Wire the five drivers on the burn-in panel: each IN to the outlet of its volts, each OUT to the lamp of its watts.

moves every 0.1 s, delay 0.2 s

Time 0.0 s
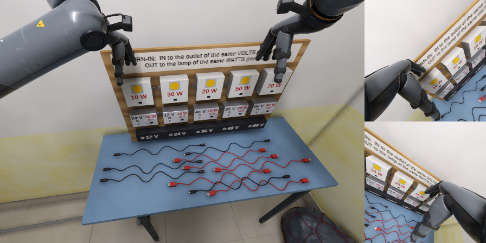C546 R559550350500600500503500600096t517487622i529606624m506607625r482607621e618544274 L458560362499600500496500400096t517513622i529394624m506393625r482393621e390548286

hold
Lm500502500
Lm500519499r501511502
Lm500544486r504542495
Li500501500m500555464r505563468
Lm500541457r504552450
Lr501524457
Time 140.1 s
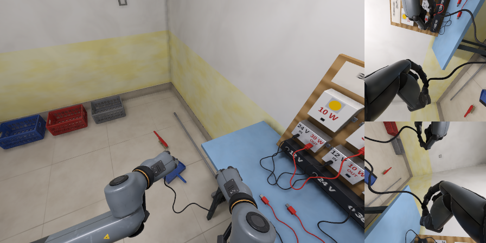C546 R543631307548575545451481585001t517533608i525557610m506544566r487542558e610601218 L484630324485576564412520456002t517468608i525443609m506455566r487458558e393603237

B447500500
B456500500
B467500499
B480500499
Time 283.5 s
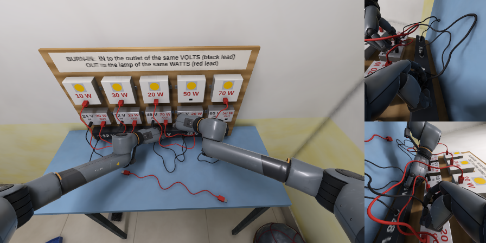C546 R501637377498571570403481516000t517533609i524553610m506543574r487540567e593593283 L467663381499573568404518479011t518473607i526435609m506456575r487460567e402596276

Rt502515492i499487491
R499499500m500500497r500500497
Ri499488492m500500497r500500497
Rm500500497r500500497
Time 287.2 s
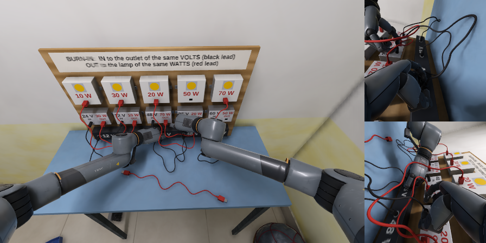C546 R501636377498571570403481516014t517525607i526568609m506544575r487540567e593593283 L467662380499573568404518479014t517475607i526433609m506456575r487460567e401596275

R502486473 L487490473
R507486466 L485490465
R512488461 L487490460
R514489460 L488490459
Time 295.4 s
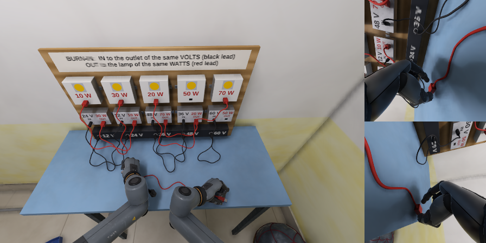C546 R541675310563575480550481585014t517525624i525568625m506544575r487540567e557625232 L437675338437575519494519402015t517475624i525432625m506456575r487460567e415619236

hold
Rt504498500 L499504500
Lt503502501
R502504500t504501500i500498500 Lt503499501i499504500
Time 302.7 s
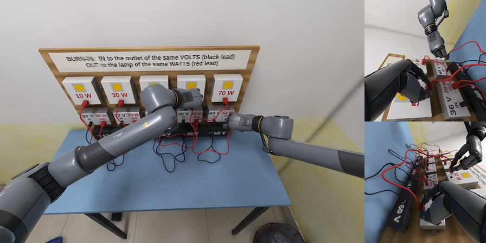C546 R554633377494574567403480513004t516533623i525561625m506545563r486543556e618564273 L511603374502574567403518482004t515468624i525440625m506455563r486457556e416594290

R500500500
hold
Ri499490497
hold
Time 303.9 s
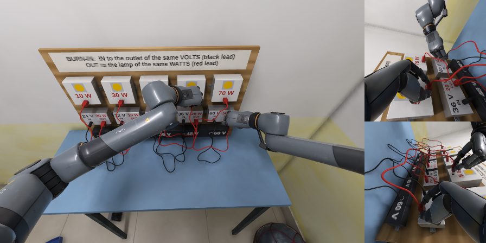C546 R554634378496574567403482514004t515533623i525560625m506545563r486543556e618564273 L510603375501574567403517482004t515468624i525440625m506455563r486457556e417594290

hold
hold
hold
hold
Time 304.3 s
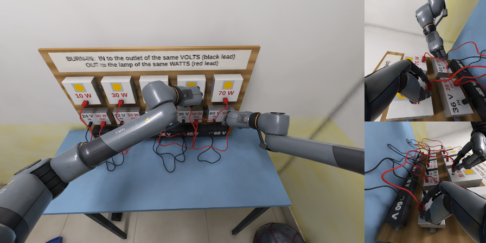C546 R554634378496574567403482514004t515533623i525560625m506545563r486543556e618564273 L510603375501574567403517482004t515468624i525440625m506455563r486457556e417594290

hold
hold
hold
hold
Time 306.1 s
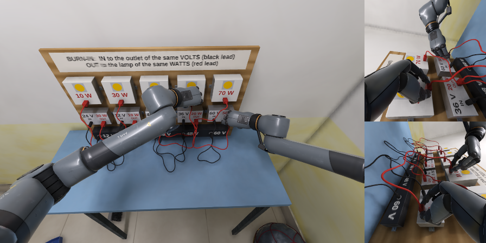C546 R554634380492570571404477513003t514533623i525559624m506545563r486543556e617570272 L511603377503570571404522482003t514468623i524442625m506455563r486457556e417596289

Li498523489
hold
hold
hold
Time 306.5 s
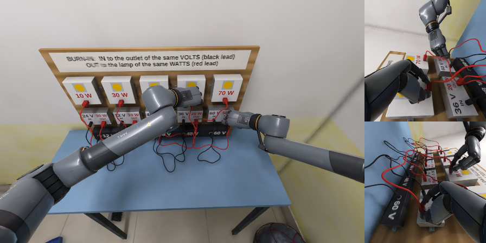C546 R554634380492570571404476513002t513534623i525559624m506545563r486543556e617570272 L510603377503570571404522482003t514468623i524442625m506455563r486457556e417596289

R499501504501500500500t507528489i498474487 L500500504502500500500t507469486i498528485
R498502505503500500500t507529488i498473486 L500500505503500500500t507467486i497529484
R498503506504499500500t507530487i498473486 L500501507504500500500
R498503508505499500500 L500502509505500500500
R498503510506500500500 L500503511506501500500
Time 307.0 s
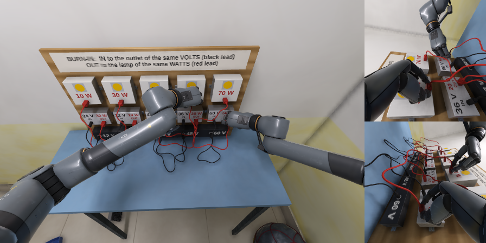C546 R554634381492568573404476512002t514533623i525559624m506545563r486543556e617573272 L511603378503568574404523483003t514468623i524442625m506455563r486457556e418597289

R499504512506500500500 L500504512506501501500
R499504513504500500500 L499504512505500501500
R499503515503500500500 L499504514503500500500
R499504515 L499504516
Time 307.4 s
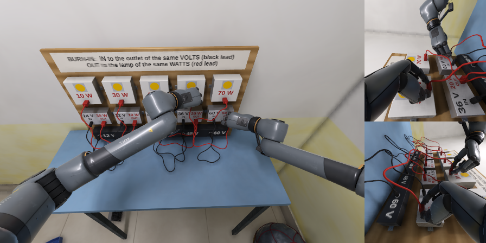C545 R554634383492562578404475510002t514533623i525558624m506545563r486543556e616579271 L510603380503562579404523485003t514468623i524443625m506455563r486457556e418599289

R499504516 L499504517
hold
R498504516 L499504515
hold
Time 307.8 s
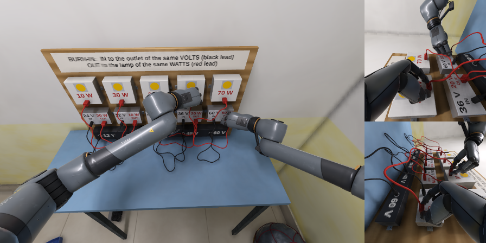C545 R553634384492561579404474510002t514533623i525558623m506545563r486543556e615580272 L510603382503561579404524485003t514468623i524443624m506455563r486457556e419599289

R500504513 L499504513
hold
hold
hold
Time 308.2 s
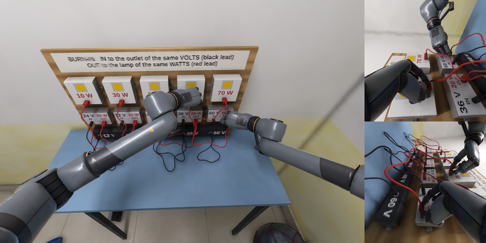C545 R553634385492561579404474510002t514533623i525558623m506545563r486543556e615580272 L511603382503561579404524485003t514468623i524443624m506455563r486457556e419599289

hold
R500503508t503516495i499486495 L499503509t503483495i499516494
R500501504t500499500i500499500 L499502505500500500500t500499500i500501500
R499501503i500501500 L499501503t500501500i500499500
R499500501t500499500i500501500 L499501501t500502500i500499500
R500500497t500499500i500502500 L499500498i500499499
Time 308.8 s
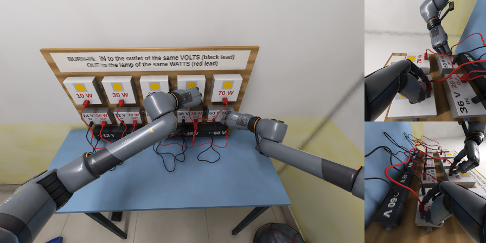C546 R553634383492561579404475510005t513531623i525559624m506545563r486543556e615579269 L511603380503561579404524485005t514469624i525441625m506455563r486457556e418600287

R500499493t500498500i500502500 L500499494t500503500i500499500
R500496488t502490500i501510500m500499504r500499504 L500496488t502507500i501492500m500501504r500501504
R501492484t503487500i501513501m500500506r500499505 L501493483t502511500i501485499m500500506r500501505
R501489478t503491500i501510501m500500506r500499505 L501489478t502509500i501488500m500500506r500501505
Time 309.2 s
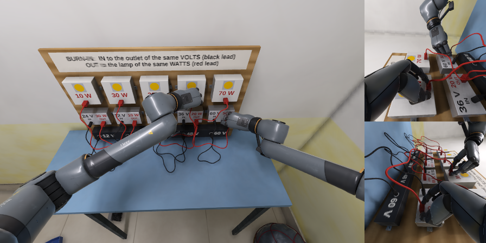C546 R553634380492561579404475510008t513529623i525562624m506545563r486543556e617579265 L511603377503561579404524485009t513472624i525438625m506455564r486457556e417600284

R500487474m500500506r500499505 L500488473t502505500i501494500m500500506r500501506
R500491475m500500505r500499505 L497493469m500500505r500501505
R501497479m500499504r500499504 L491501467m500501504r500501504
R503506481 L481511467
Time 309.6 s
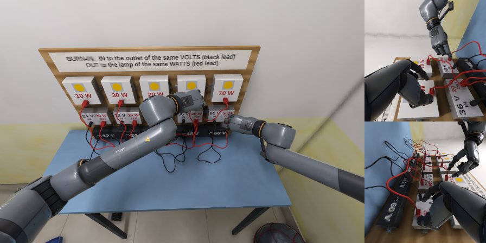C546 R554629371492561579404475510024t516518623i526574625m506544571r487541563e621577256 L511599367503561579404524485024t516481624i526426625m506456571r487459563e414602280

R505512481 L473519467m500500501r500500501
R506517482m500500501r500500501 L468524469r500500501
R506520484 L466526472
R504520484 L465528475
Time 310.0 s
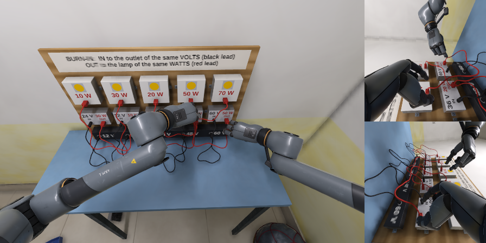C546 R556632362492561579404475510024t517518623i526574625m506543574r487540566e623580248 L502604353503561579404524485024t517482624i526426625m506456574r487460566e404605264

R503519482 L465529477
R502517480 L464529479
R502516479 L463529480
R501515478 L463530480
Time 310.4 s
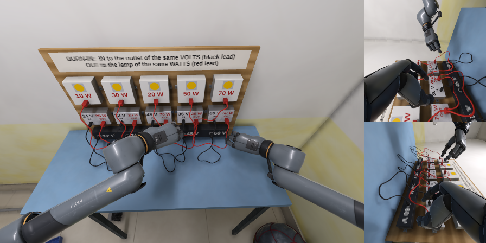C546 R558641355492561579404474510024t517518623i526574625m506544575r487540567e622584241 L487616342504561579404525485024t517482624i526426625m506456575r487460567e393602244

R500514477 L463530481
R500513477 L463530482
R500512477 L463530482
R500512476 L463531482
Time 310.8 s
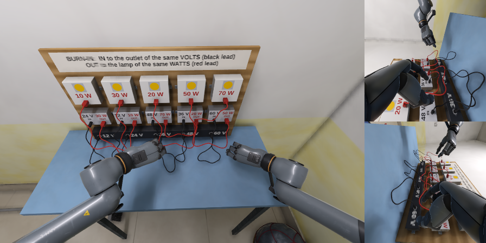C546 R558647345492561579404474510024t517518623i526574625m506544575r487540567e621587232 L471629334504561579404525485024t517482624i526426625m506456575r487460567e387595226

R499511476 L463531483
R499510476 L463530484
R499509476 L463530484
R498508477 L466528485
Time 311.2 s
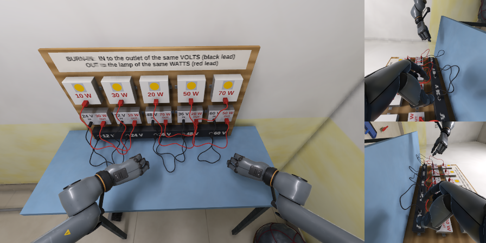C546 R558652335492561579404474510024t517518623i526574625m506544575r487540567e619589223 L455642326504561579404525485024t517482624i526426625m506456575r487460567e386589213

R499507480 L469525487
R499506484 L475520490
R499504488 L482515493
R500502494 L490508496
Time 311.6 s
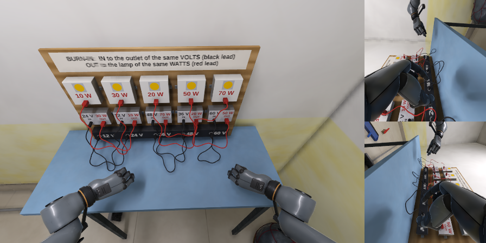C546 R558655325492561579404475510024t517518623i526574625m506544575r487540567e618589215 L441653320504561579404525485024t517482624i526426625m506456575r487460567e387586208

R500501498
hold
hold
hold
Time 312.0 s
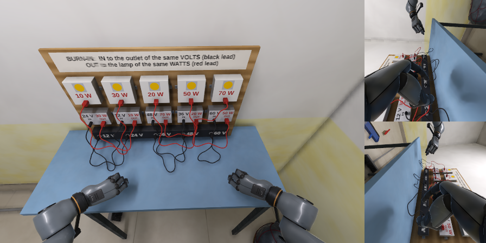C546 R557656323492561579404475510024t517518623i526574625m506544575r487540567e617589213 L437656319503561579404525485024t517482624i526426625m506456575r487460567e387586207

hold
hold
L501500500
hold
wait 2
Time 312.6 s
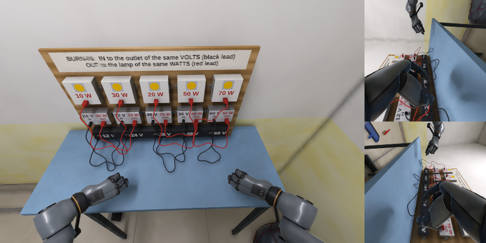C546 R557656323492561579404475510024t517518623i526574625m506544575r487540567e617589213 L437656319503561579404524485024t517482624i526426625m506456575r487460567e387586207

hold
hold
hold
hold
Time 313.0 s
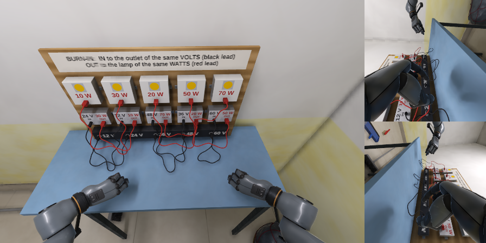C546 R557656323492561579404475510024t517518623i526574625m506544575r487540567e617589213 L437656319503561579404524485024t517482624i526426625m506456575r487460567e387586207

hold
hold
hold
hold
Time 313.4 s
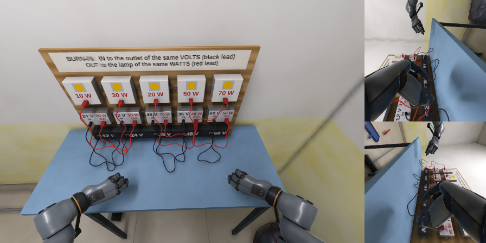C546 R557656323492561579404475510024t517518623i526574625m506544575r487540567e617589213 L437656319503561579404524485024t517482624i526426625m506456575r487460567e387586207

done
